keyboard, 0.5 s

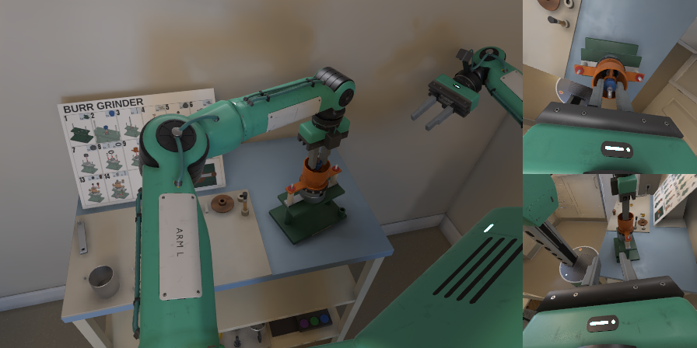R 416 538 729, -75 47 -46, -52 -1 85, 36. L 157 617 656, -1 100 1, 88 0 47, 23. Base. Camera 841, 2 71 70, 100 -3 0

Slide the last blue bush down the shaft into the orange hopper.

L> f8 x23
